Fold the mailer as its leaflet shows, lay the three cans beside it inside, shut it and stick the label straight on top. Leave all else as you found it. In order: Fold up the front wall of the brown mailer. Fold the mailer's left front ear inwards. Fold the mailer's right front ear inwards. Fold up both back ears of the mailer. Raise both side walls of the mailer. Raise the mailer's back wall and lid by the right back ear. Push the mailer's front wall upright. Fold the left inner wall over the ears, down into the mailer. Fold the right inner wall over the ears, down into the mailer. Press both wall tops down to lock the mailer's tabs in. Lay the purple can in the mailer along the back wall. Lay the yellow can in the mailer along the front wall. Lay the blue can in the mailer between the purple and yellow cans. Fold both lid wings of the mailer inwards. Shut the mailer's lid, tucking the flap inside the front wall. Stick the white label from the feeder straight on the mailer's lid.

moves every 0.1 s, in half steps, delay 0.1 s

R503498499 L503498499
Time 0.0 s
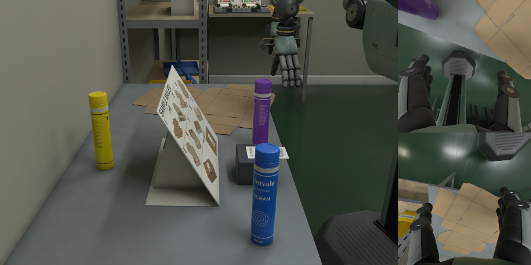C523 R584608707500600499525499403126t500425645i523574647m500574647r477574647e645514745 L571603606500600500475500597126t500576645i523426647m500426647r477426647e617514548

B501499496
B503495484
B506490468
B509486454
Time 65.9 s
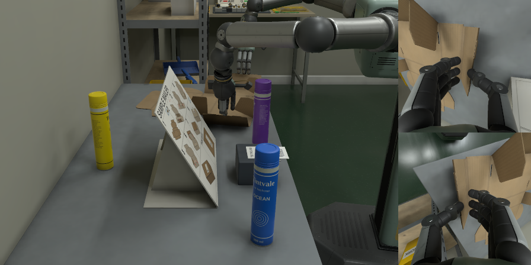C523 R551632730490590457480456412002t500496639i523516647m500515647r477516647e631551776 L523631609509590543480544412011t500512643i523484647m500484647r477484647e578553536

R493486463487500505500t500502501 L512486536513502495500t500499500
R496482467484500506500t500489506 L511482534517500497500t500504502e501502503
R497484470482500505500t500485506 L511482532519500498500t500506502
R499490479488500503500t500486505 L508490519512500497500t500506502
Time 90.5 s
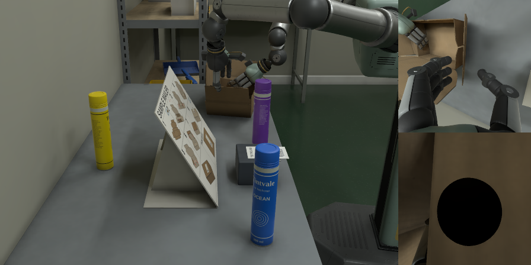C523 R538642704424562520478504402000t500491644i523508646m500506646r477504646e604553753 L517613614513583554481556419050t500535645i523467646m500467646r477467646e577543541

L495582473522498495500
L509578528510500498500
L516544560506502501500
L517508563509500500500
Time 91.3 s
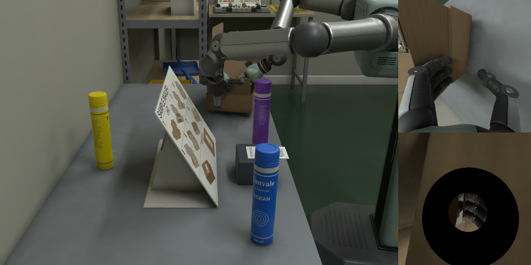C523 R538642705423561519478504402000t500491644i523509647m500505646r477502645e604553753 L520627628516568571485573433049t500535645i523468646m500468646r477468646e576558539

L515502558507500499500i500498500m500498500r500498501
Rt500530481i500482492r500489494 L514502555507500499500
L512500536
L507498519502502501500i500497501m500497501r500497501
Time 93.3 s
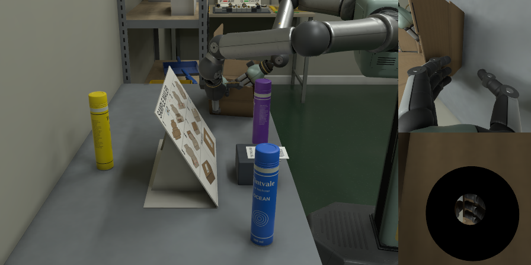C523 R539642704421558520478504403000t500490644i523507646m500505647r477503645e603555752 L518629618515573567484569429051t500535644i523466647m500466647r477466647e576556538

hold
hold
L503498504499500502500
L504500506
hold
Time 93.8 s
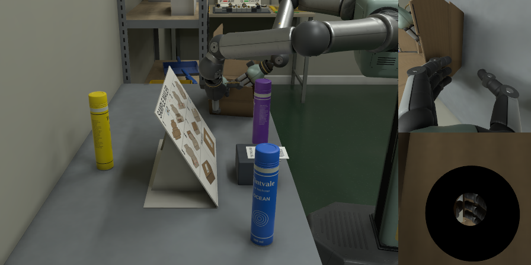C523 R539642704421558521478504403000t500490644i523507646m500505647r477503645e603555752 L518629618515573567484568429051t500535644i523467646m500467647r477466647e577556538

hold
hold
R504502502502498510500i500487494r500483491
R505502503503498512500
R505502504502498514500
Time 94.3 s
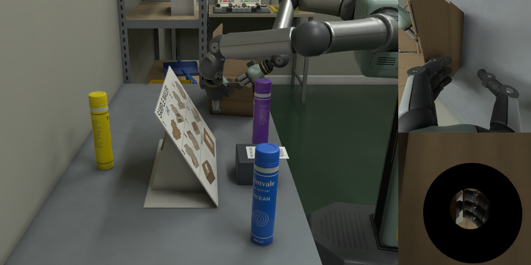C523 R539641704420556521477504403000t500490644i523507646m500505647r477503645e603556752 L518629618515573567484568429051t500535644i523467646m500467647r477466647e577556538

R504502506502498514500
R503504504502498514500
Rr500482489
hold
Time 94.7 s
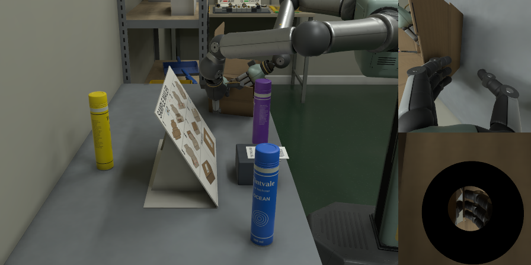C523 R539641705419554521477504403000t500490644i523507646m500505647r477503645e604556753 L518629619515573567484568429051t500535644i523467646m500467647r477466647e576556538

hold
R504508497t500524486i500490496m500486492r500486492
R502508496t500521490i500493498m500488494r500489494
Rt500518491i500494498m500489494
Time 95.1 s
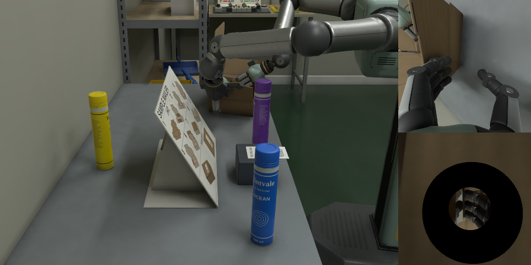C523 R539641705419554521477503403000t500490644i523507646m500505647r477503645e604556753 L518629619515573567484568429051t500535644i523467646m500467647r477466647e576556538

R502508496504498511500t500516493i500495499m500490495
Rt500515493m500491495
Rt500514494i500496499m500491496r500490495
Rt500513494m500492496
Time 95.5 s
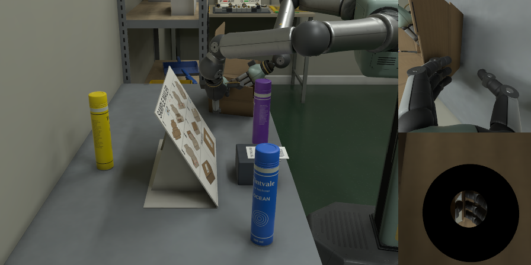C523 R539641704418554520479504402000t500490645i523508647m500505647r477503645e604555753 L518629619515573567484568429051t500535644i523467646m500467647r477466647e576556538

R500510500t500512495r500491495
R495510502
R492508503t500511495
R489508504e487502481
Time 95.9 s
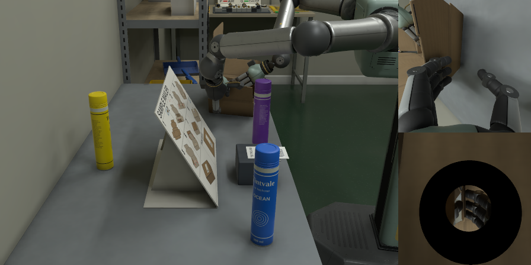C523 R538641704418554520479504402000t500490645i523508647m500505647r477503645e604554753 L518629619515573567484568429051t500535644i523467646m500467647r477466647e576556538

R490508502
Ri500496499
Rt500511496m500493497
hold
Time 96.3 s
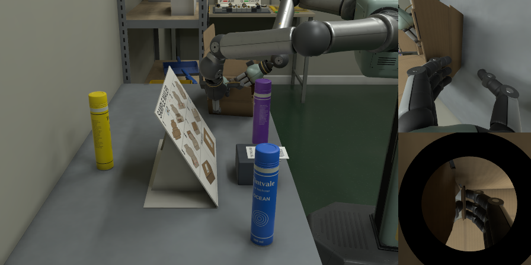C523 R537641704418554519479504402000t500490645i523508647m500505646r477503645e603552752 L518629619515573567484568429051t500535644i523467646m500467647r477466647e576556538

hold
L509494518503500499500
L516490532507498499500
L520490538508498497500
L518492537508498497500
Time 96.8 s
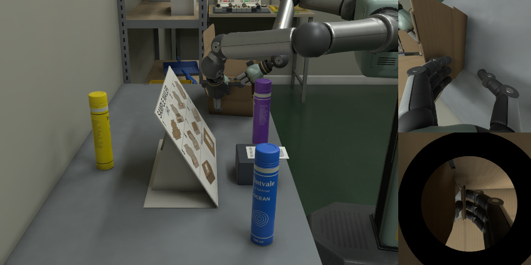C523 R537641704418554519479504402000t500490645i523508647m500505647r477503645e603552752 L520628623515571569485571431051t500535644i523467646m500467647r477467647e577558537

L516494541507498499500
L514496540507500499500
L512498541507500499500e495506511
L509498542
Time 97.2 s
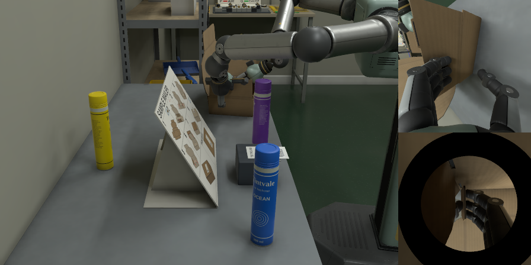C523 R537641704418554519479504402000t500490645i523508647m500505647r477503645e603552752 L523627630515567572486574434051t500535644i523467646m500467647r477467647e577560537

L511500543504500500500
L510500540504500500500
L506500525503500499500m500499500
Lr500499500
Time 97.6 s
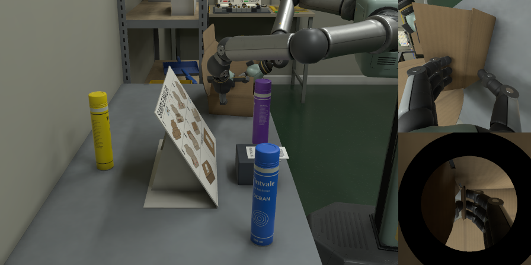C523 R537641704418554519479504402000t500490645i523508647m500505647r477503645e603551752 L525627640515564575487576437049t500535644i523467646m500468647r477468647e575562540

Lm500498500
hold
Rt500513494i500494497m500491496r500488493 L503502504t500499500i500501500m500501500r500501500
R499512502503502508500t500522488i500489495m500486493r500483490 L502508514496500500500t500496500i500504500m500504500r500504500
R499512502502502505500t500528483i500485493m500483491r500480487 L504516524489502504500
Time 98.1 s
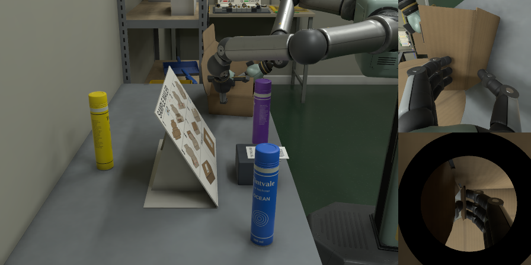C523 R537641704418554519480504402000t500490645i523508647m500505647r477503645e603551752 L525627640516564575487577437049t500535645i523467646m500468647r477468646e575562541

R496514503501502503500t500529483 L508524526473500514500t500496500i500505500m500504500r500504500
R496514503501502503500t500528483 L508528519458498522500i500501500m500502500r500501500
Rt500530481i500483491m500484492r500488495 L506520512468500516500t500490498i500505499m500506499r500505499
L503510504488500507500t500482495i500510498m500510498r500509498
